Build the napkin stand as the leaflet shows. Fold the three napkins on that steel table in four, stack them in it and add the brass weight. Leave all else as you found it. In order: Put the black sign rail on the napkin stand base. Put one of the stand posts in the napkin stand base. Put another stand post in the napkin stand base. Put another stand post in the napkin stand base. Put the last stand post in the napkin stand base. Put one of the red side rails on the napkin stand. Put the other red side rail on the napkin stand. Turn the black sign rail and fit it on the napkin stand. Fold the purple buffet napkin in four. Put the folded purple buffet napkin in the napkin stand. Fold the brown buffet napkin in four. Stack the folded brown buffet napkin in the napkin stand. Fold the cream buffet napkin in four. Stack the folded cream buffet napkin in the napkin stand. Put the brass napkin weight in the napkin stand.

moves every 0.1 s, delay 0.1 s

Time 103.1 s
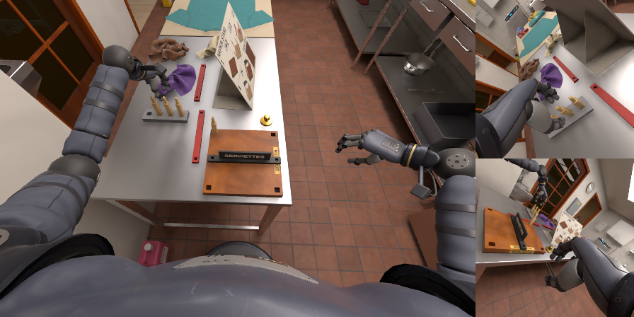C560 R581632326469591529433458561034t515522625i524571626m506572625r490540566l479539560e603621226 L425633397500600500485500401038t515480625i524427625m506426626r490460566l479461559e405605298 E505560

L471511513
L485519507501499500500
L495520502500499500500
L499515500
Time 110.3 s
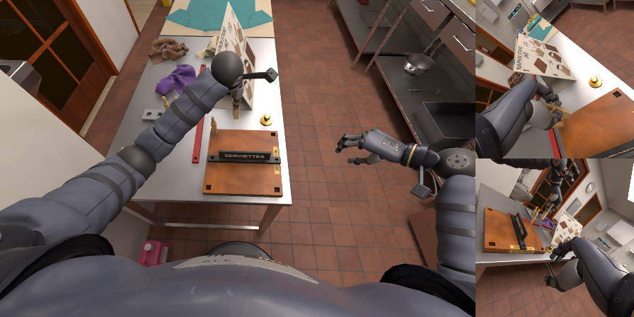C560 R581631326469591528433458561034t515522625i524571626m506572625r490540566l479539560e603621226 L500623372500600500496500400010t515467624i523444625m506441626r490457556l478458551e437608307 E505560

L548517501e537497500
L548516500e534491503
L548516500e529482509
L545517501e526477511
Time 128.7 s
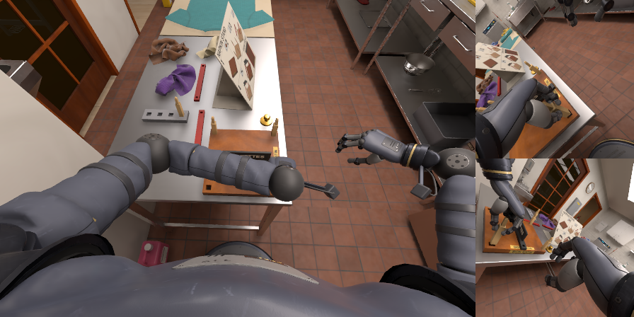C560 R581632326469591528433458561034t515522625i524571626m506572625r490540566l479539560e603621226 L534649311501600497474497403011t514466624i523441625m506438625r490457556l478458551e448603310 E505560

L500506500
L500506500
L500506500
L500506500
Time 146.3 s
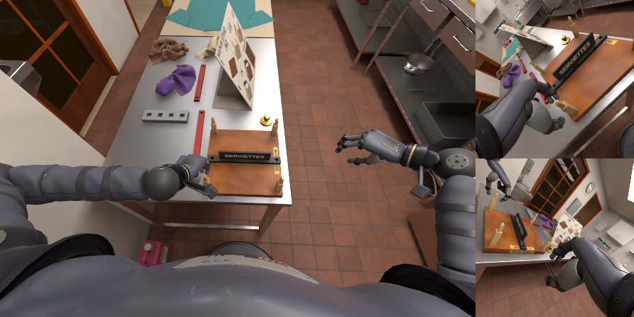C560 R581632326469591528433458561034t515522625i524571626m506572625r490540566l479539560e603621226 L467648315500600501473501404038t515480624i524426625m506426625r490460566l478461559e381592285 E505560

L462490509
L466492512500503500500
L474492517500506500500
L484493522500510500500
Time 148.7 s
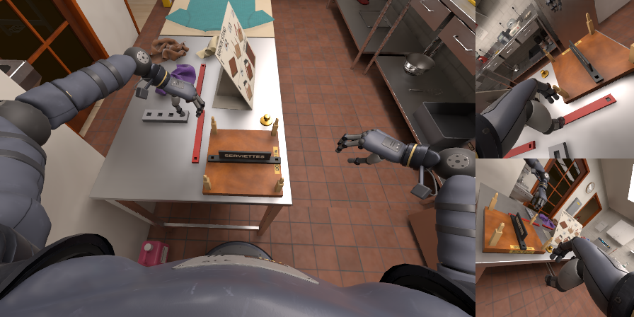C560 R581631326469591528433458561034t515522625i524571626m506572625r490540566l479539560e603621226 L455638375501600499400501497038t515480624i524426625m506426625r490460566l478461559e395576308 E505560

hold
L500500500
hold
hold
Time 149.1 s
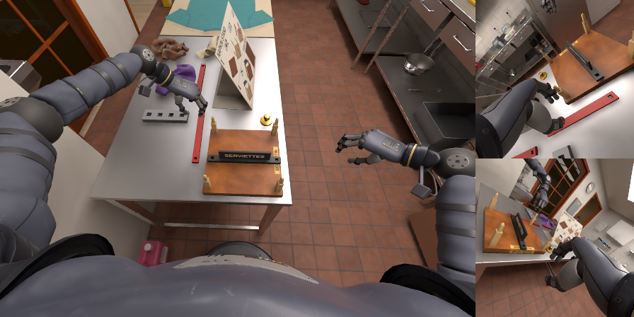C560 R581631326469591528433458561034t515522625i524571626m506572625r490540566l479539560e603621226 L457639377500600500400500502038t515480624i524426625m506426625r490460566l478461559e400577311 E505560

hold
L500506500t500498500i500501500m500501500
L500512500t500493499i500503500m500503499r500499499l501500499e503502501
L500519500t500498500i500501500m500501500r500499500l501500500
L500523500t500501500r500500501
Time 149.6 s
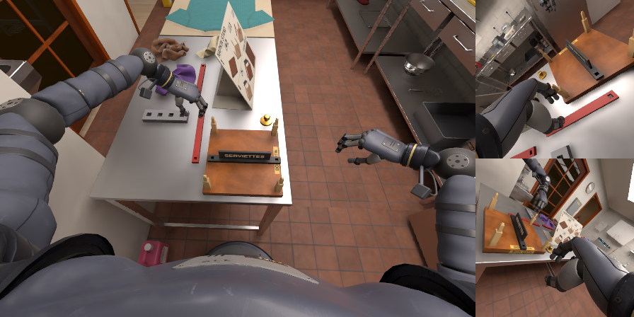C560 R581631326469591528433458561034t515522625i524571626m506572625r490540566l479539560e603621226 L456642377500600500400500502035t515477624i524427625m506427625r490460566l478461559e400578311 E505560

L500527499500499500500l500500501
L500526499
L500526499
L500525500
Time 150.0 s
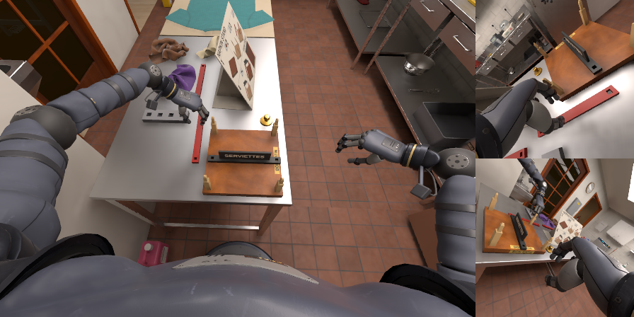C560 R581632326469591528433458561034t515522625i524571626m506572625r490540566l479539560e603621226 L457651377500600500400500501035t515478624i524427625m506428625r490460566l479461559e403583311 E505560

L500520500
L500515500
L500512500
L500512499
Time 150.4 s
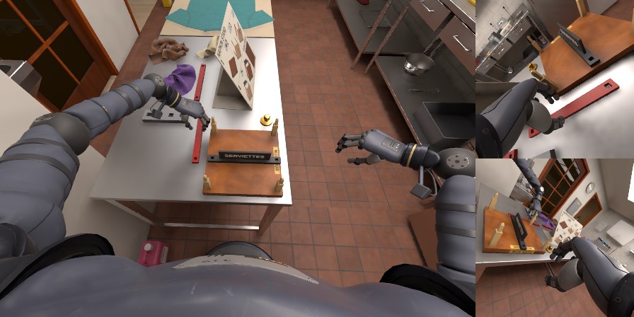C560 R581632326469591528433458561034t515522625i524571626m506572625r490540566l479539560e603621226 L457661377500600500400500501036t515478624i524427625m506428625r490460566l479461560e407587311 E505560

L500512499
L500512500
L500512500
L500512500e508503502
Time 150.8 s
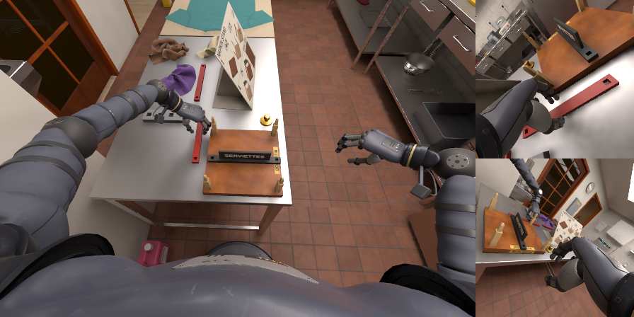C560 R581632326469591528433458561034t515522625i524571626m506572625r490540566l479539560e603621226 L456667377500600500400500501036t515478624i524427625m506428625r490460566l479461560e410590311 E505560

L500510500e507502502
L500507500e504502501
hold
L500501500
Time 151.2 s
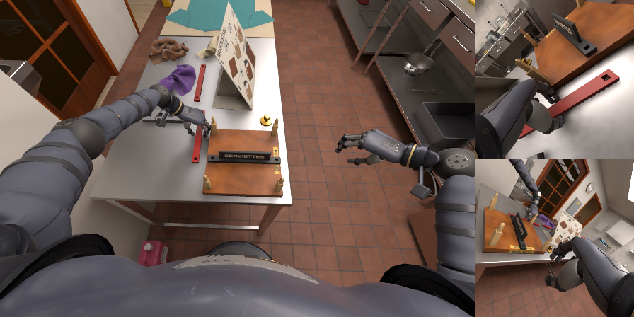C560 R581632326469591528433458561034t515522625i524571626m506572625r490540566l479539560e603621226 L457671377500600500400500501036t515478624i524427625m506428625r490460566l479461560e412592312 E505560

hold
hold
Lt500496500i500504500m500505500
hold
Lt500496500i500504500
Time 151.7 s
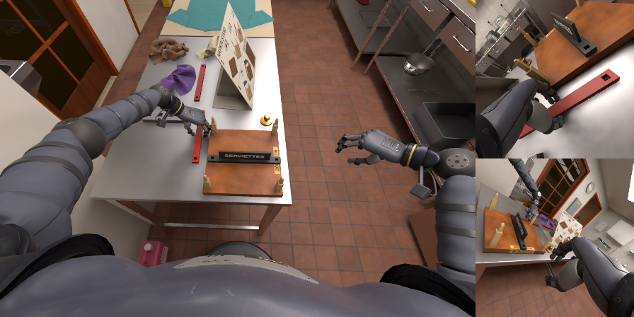C560 R581632326469591529433458561034t515522625i524571626m506572625r490540566l479539560e603621226 L457671377500600500400500501033t515478624i524429625m506430625r490460566l479461560e413591312 E505560

Lt500496500i500504500m500505500
Lt500496500i500504500
Lt500496500i500504500m500505500
Lt500495500i500504500m500505500
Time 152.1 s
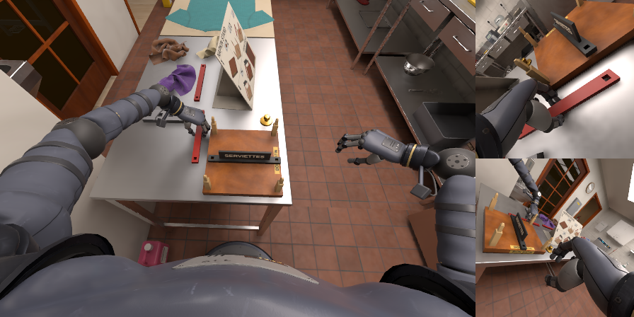C560 R581632326469591529433458561034t515522625i524571626m506572625r490540566l479539560e603621226 L456671377500600500400500501025t515475624i524434625m506435625r490460566l479461560e413591312 E505560

Lt500499500i500504500m500499500
Li500505500m500499500
Lt500495499i500501500m500503499
Lt501489498i499503499m500506498r500500498l500500498
Lt501483496i499505498m500508497r500500497l501500497
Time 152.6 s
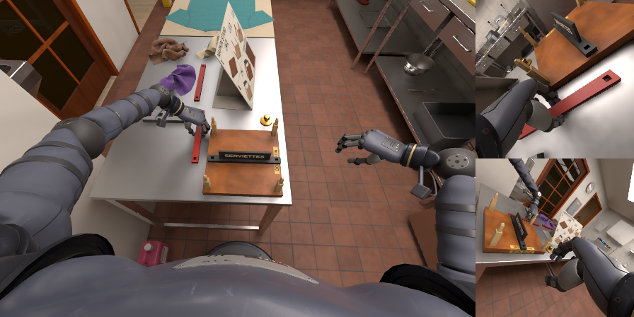C560 R581632326469591529433458561034t515522625i524571626m506572625r490540566l479539560e603621226 L457671377500600500400500501023t515475625i524437626m506436625r490460566l479461560e412591312 E505560

Lt501483496i499506498r500500497
Li499507498m499508498r500500497l501499497
Lm499508497r500500497
Lr500500497l500500498
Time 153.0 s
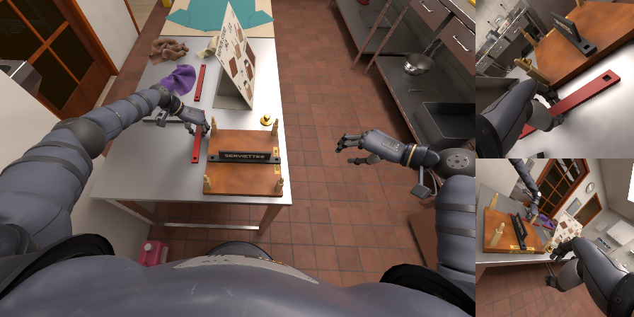C560 R581632326469591529433458561034t515522625i524571626m506572625r490540566l479539560e603621226 L456671377500600500400500501021t515474625i524437625m506437625r490460563l479461556e413591312 E505560

Lr500500497l500500498
hold
Li499506498r500499497l500499498
hold
L500500500499500499500
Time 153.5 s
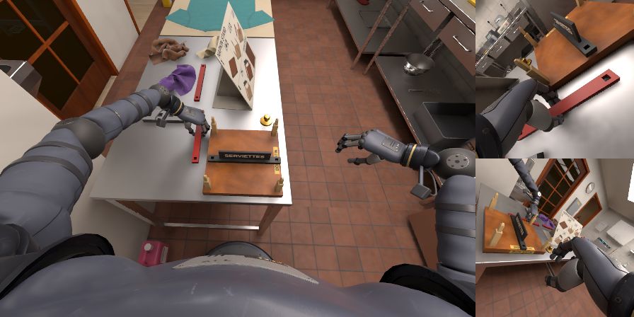C560 R581632326469591529433458561034t515522625i524571626m506572625r490540566l479539560e603621226 L456671377500600500400500501021t515474625i524437625m506438625r490460559l479460553e412591312 E505560

L500497499r500499498l500499498
L500494499
L500492500
L500492500r499498499
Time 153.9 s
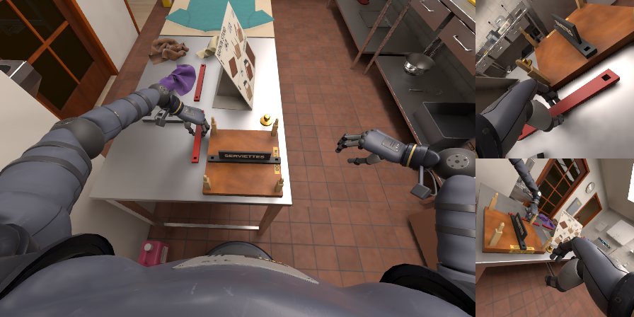C560 R581632326469591528433458561034t515522625i524571626m506572625r490540566l479539560e603621225 L457670376500600499400500501021t515474625i524437625m506438625r490459556l478459551e412591311 E505560

L499491500
L499491500
L500489500
L500485500
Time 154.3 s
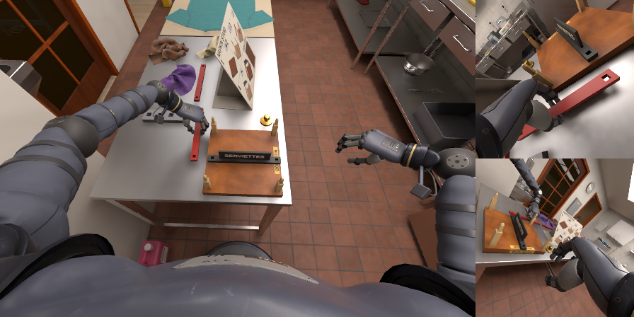C560 R581632326469591528433458561034t515522625i524571626m506572625r490540566l479539560e603621226 L456667376500600499400500501021t515474625i524437625m506438625r490457556l478458551e409589311 E505560

L500484500
L500487500
L500492500
L500496500
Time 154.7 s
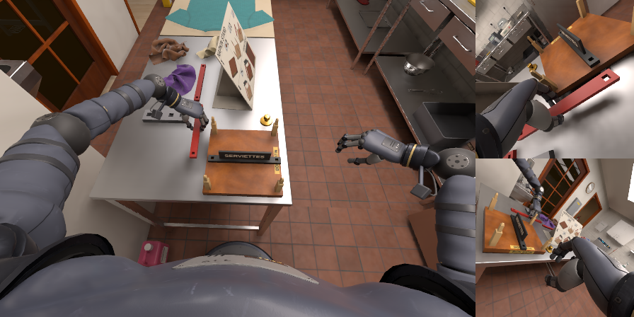C560 R581632326469591528433458561034t515522625i524571626m506572625r490540566l479539560e603621226 L457660376500600499400500501021t515474625i524437625m506438625r490457556l478458551e407587311 E505560

hold
hold
L500489500500499500500
L500477500
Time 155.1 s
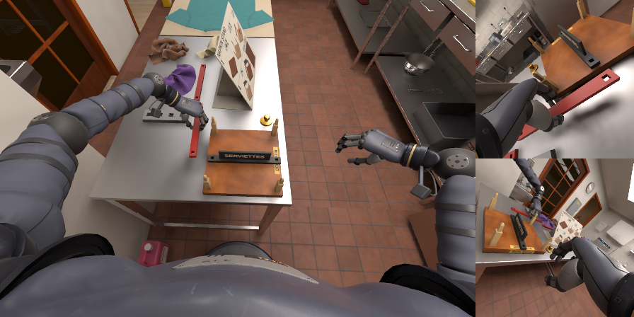C560 R581632326469591528433458561034t515522625i524571626m506572625r490540566l479539560e603621226 L456659376500600499400500501021t515474625i524437625m506438625r490457556l478458551e406586311 E505560

L499463499500498500500e483480498
L499455498500497500500e480476497
L503452498501497500500e482476497
L506456497500496500500e487480498
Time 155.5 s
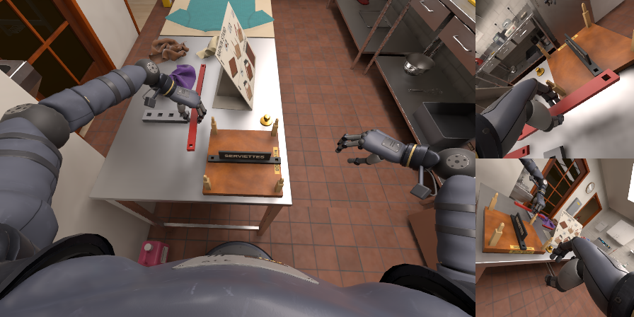C560 R581632326469591528433458561034t515522625i524571626m506572625r490540566l479539560e603621226 L456645376500600500400500498021t515474625i524437625m506438625r490457556l478458551e399579310 E505560

L507471498500492500500e490486498
L506488499500489500500
L505496499499487499500
L505496499500487499500
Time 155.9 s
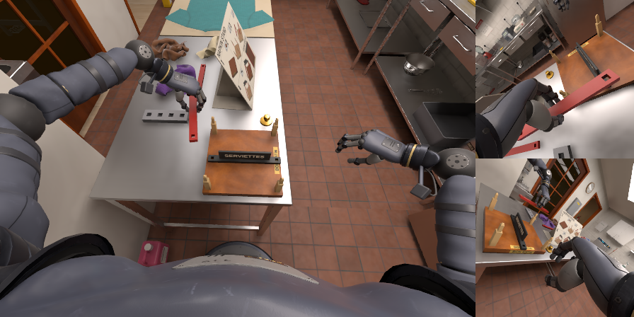C560 R581632326469591528433458561034t515522625i524571626m506572625r490540566l479539560e603621226 L459632375500600500401500487021t515474625i524437625m506438625r490457556l478458551e394573309 E505560

L505497498500487500500
L506497498500487500500
L507497498500486500500
L508497498500486500500
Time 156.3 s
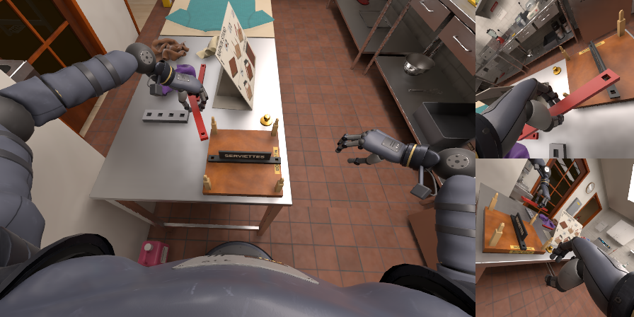C560 R581632326469591528433458561034t515522625i524571626m506572625r490540566l479539560e603621226 L461631375500600500405500467021t515474625i524437625m506438625r490457556l478458551e391571307 E505560

L508498498500487500500
L507499498500487500500
L508499498500487500500e498492500
L508498498500487500500
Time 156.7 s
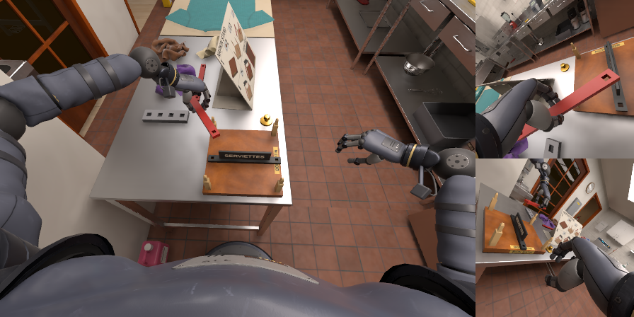C560 R581632326469591528433458561034t515522625i524571626m506572625r490540566l479539560e603621226 L465630374500600500414500449021t515474625i524437625m506438625r490457556l478458551e390569306 E505560

L508498498500486500500
L508499498500486500500
L508499498500487500500
L508499498500487500500
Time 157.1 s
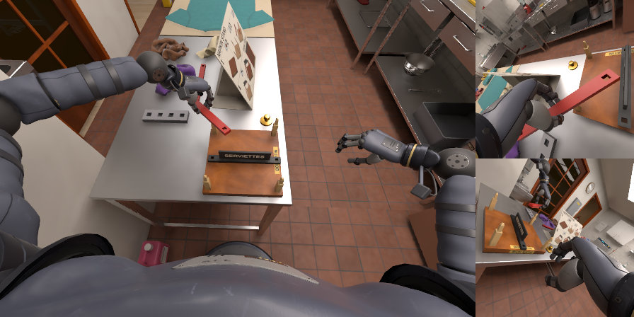C560 R581631326469591528433458561034t515522625i524571626m506572625r490540566l479539560e603621226 L468630373500600500426500432021t515474625i524437625m506438625r490457556l478458551e390567307 E505560

L508499499500486500500
L509499499499486500500
L514500498499487500500
L519500499500487500500
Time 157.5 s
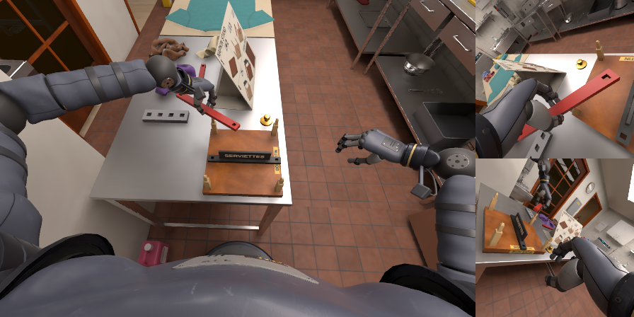C560 R581631326469591528433458561034t515522625i524571626m506572625r490540566l479539560e603621226 L472629373500600500441500419021t515474625i524437625m506438625r490457556l478458551e392567308 E505560

L525500500500486501500
L528501501500486501500e527503517
L530501502499487501500
L530501503499487501500
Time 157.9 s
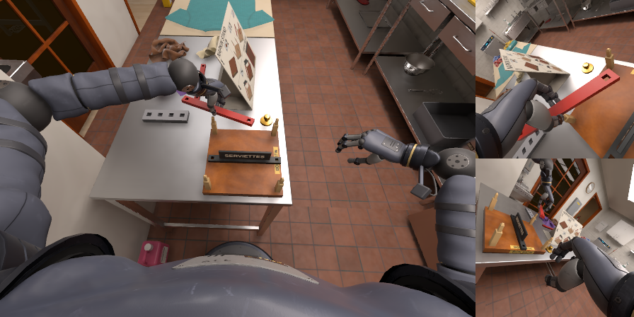C560 R581631326469591528433458561034t515522625i524571626m506572625r490540566l479539560e603621226 L482630372499600500459500409021t515474625i524437625m506438625r490457556l478458551e401569314 E505560

L529502503500486501500
L529502502500486500500
L529501502500487500500
L528502503500488501500
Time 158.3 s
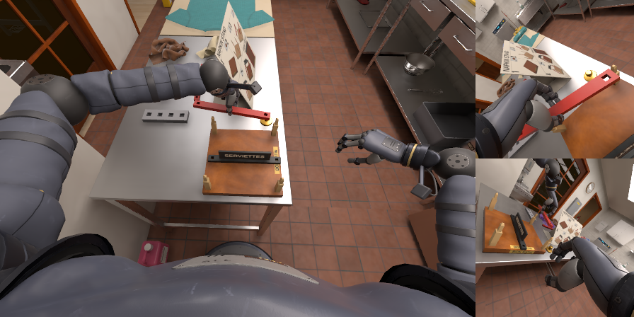C560 R581631326469591528433458561034t515522625i524571626m506572625r490540566l479539560e603621226 L494630374499600499479498402021t515474625i524437625m506438625r490457556l478458551e415572320 E505560

L523505502500490501500e533502508
L516509501499492501500
L508511501
L502512500500499500500
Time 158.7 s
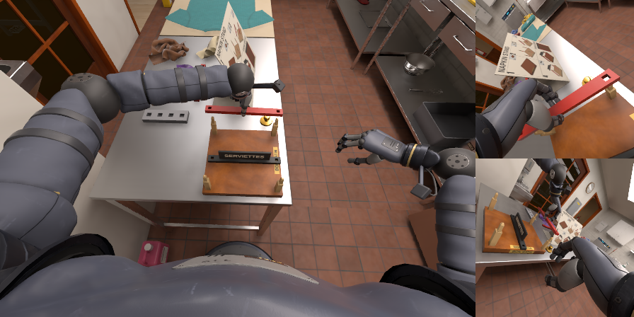C560 R581632326469591528433458561034t515522625i524571626m506572625r490540566l479539560e603621226 L504633375498600498494497400021t515474625i524437625m506438625r490457556l478458551e428574323 E505560

L500510500
L499507500
hold
L500501499
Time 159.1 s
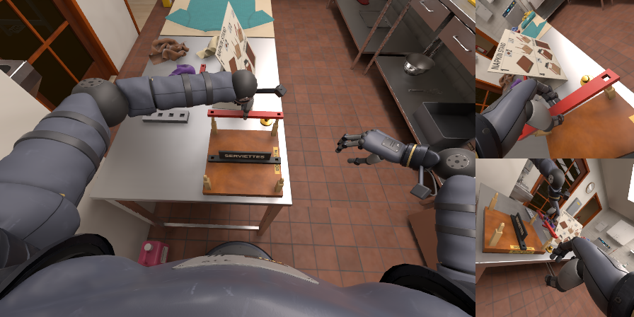C560 R581632326469591528433458561034t515522625i524571626m506572625r490540566l479539560e603621226 L505637375498600498495497400021t515474625i524437625m506438625r490457556l478458551e430576323 E505560

hold
hold
hold
L499500500
L499501500500500499500
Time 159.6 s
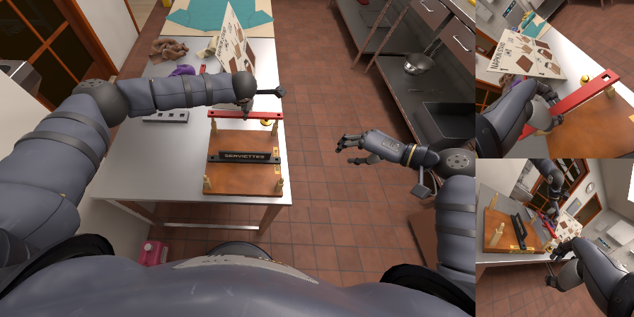C560 R581632326469591528433458561034t515522625i524571626m506572625r490540566l479539560e603621226 L505638375498600498495497400021t515474625i524437625m506438625r490457556l478458551e430576323 E505560

L499502499
L499502499500500499500t500484495
L500503499
L500504500
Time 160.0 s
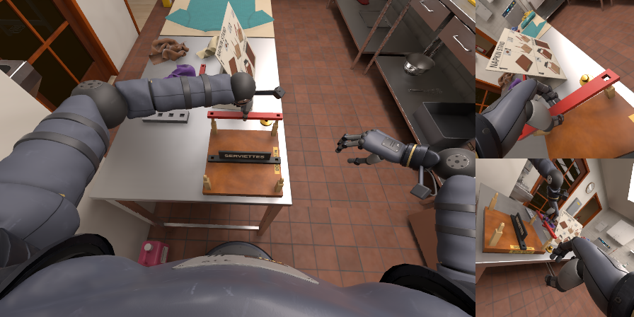C560 R581632326469591528433458561034t515522625i524571626m506572625r490540566l479539560e603621226 L505638374499600498495498400021t515474625i524437625m506438625r490457556l478458551e429577322 E505560

L500504500
L500503500
L500503499
L500503499
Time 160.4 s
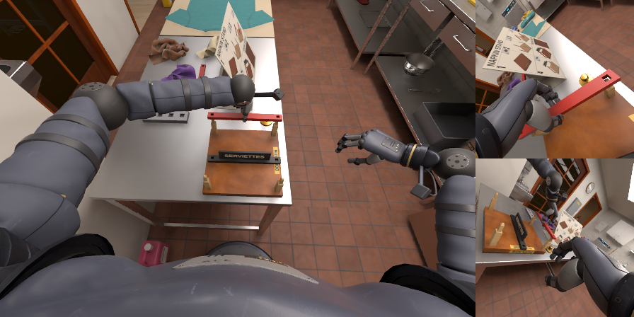C560 R581632326469591528433458561034t515522625i524571626m506572625r490540566l479539560e603621226 L505640374499600498495497400021t514473624i524437625m506437625r490457556l478458551e429578322 E505560

L500504500
L500504500
L500505500
L499506500
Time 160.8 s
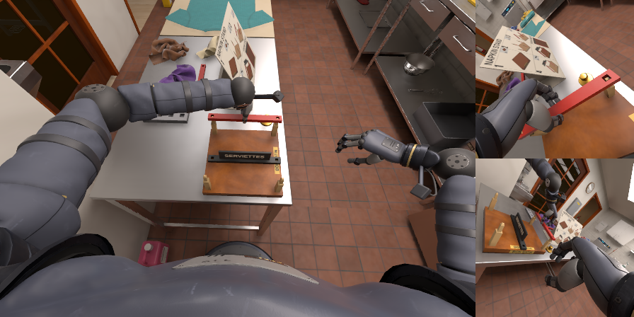C560 R581632326469591528433458561034t515522625i524571626m506572625r490540566l479539560e603621226 L505642374499600497495497400021t514473624i524437625m506437625r490457556l478458551e429579322 E505560

L499506500
L500506500
L500506500
L500506500
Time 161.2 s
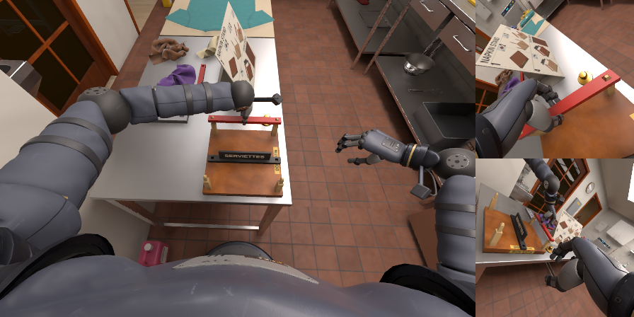C560 R581632326469591528433458561034t515522625i524571626m506572625r490540566l479539560e603621226 L505644374499600498495497400021t514473624i524437625m506437625r490457556l478458551e430580321 E505560

L500506500
L500506499
L500505499e502499501
L500503500
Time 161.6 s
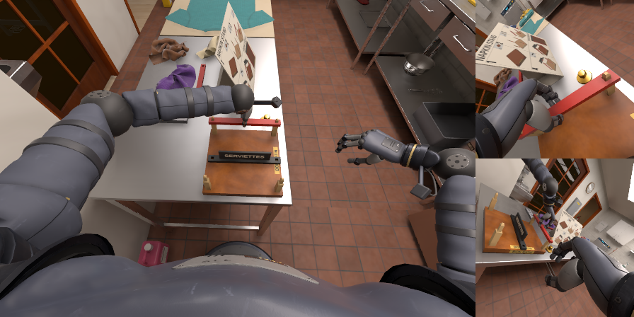C560 R581632326469591528433458561034t515522625i524571626m506572625r490540566l479539560e603621226 L505647374499600497495497400021t514473624i524437625m506437625r490457556l478458551e430582321 E505560

L500502500
hold
hold
Lt500492499i500503499m500504499
L500500500t500499500i500500501m500501500
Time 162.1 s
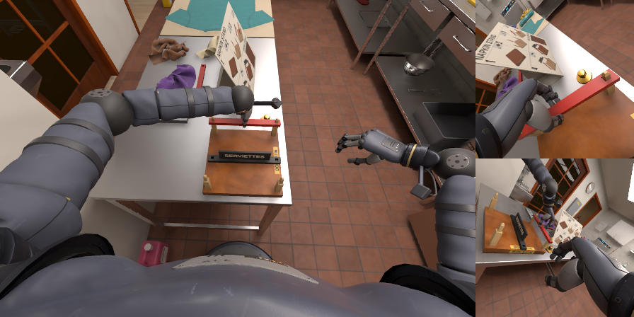C560 R581632326469591529433458561034t515522625i524571626m506572625r490540566l479539560e603621226 L505648374499600498495498400021t514474624i524437625m506438625r490457556l478458551e430581321 E505560

Lt500501500i500498500m500498500
Lt500502500i500497500m500497500
Lt500503500i500496500m500496500
Lt500507500i500491500m500490500r500501502l500501501
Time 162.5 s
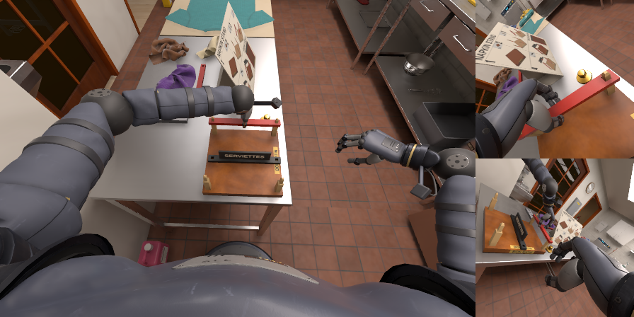C560 R581632326469591528433458561034t515522625i524571626m506572625r490540566l479539560e603621226 L505648374499600498495498400025t514476625i524435625m506435625r490457556l478458551e430581321 E505560

Li500491500m500490500r501503503l501502505
Li500493500r500501505l500501504
Lr500501503l501502504
L500499500t501500500r500499505l501501504
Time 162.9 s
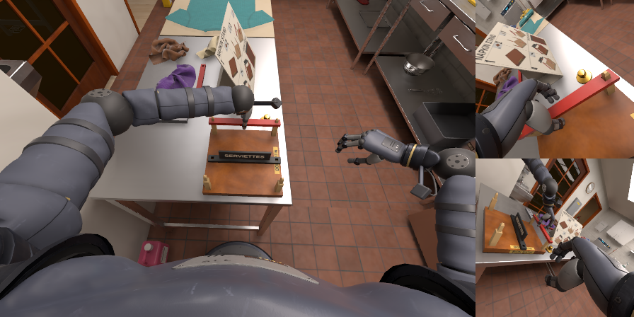C560 R581632326469591528433458561034t515522625i524571626m506572625r490540566l479539560e603621226 L505648374499600498495497400040t514482625i524427625m506426625r490459558l478460553e430581321 E505560

L500494500r500501505l501501504
L500486500r500501505
L499478500r500500502
L497472499r500500501
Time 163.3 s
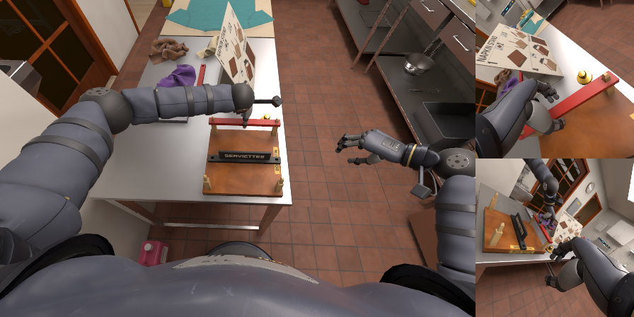C560 R581632326469591528433458561034t515522625i524571626m506572625r490540566l479539560e603621226 L505645374499600498495498400042t515482624i524425626m506424625r490460565l479461559e430580322 E505560

L491469499501500500500l500500501
L483470499502501500500
L472475498504502499500e467486495
L462479497506503499500e457486490
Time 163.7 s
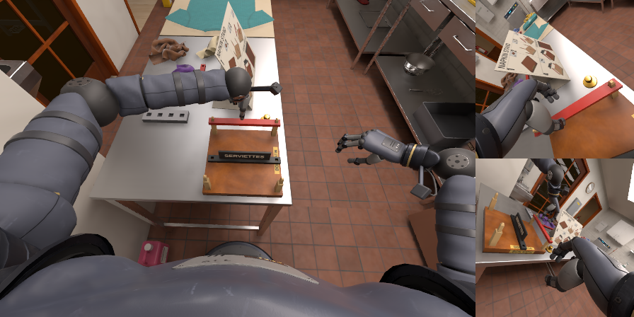C560 R581632326469591528433458561034t515522625i524571626m506572625r490540566l479539560e603621226 L502634374499600499495499400042t515482624i524425626m506424625r490460566l479461560e424575322 E505560

L457482497506503499500e455488486
L457482497506503499500
L458483499506504499500
L458486502506504500500
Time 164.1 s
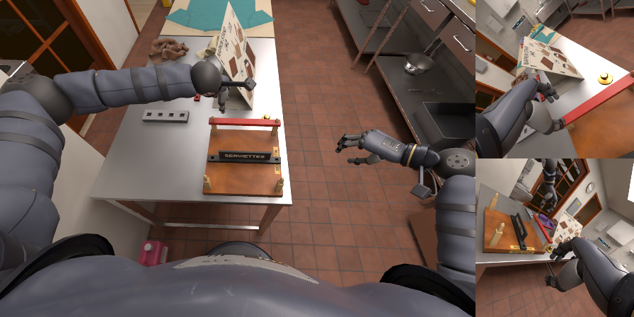C560 R581631326469591528433458561034t515522625i524571626m506572625r490540566l479539560e603621226 L486625373501600507491507401042t515482624i524425626m506424625r490460566l479461560e405569316 E505560

L458492509507502499500
L459499516508502499500e471497478
L460503521509502499500e476498480
L462504523509502499500
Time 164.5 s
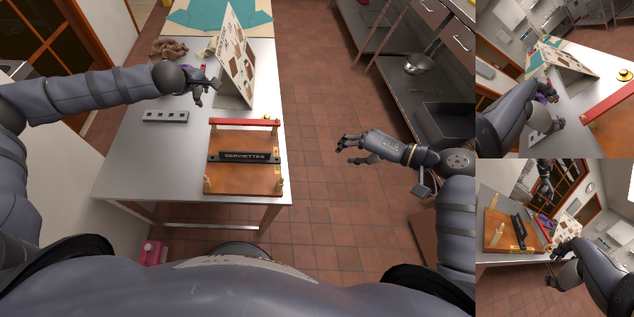C560 R581631326469591529433458561034t515522625i524571626m506572625r490540566l479539560e603621226 L466620377503598519486519403042t515482624i524425626m506424625r490460566l479461560e390567307 E505560

L470504519507501499500
L479502514505501499500
L489502507503500499500
hold
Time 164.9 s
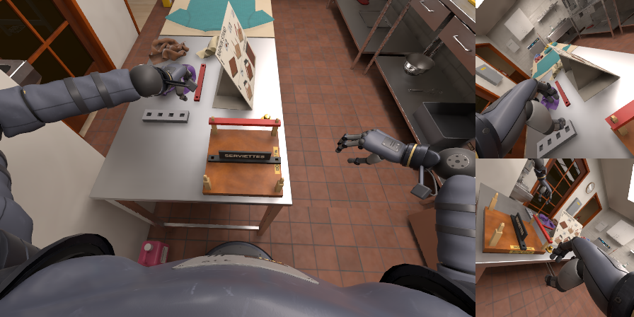C560 R581631326469591528433458561034t515522625i524571626m506572625r490540566l479539560e603621226 L454621385505596529484529406042t515482624i524425626m506424625r490460566l479461560e383568300 E505560

hold
hold
hold
hold
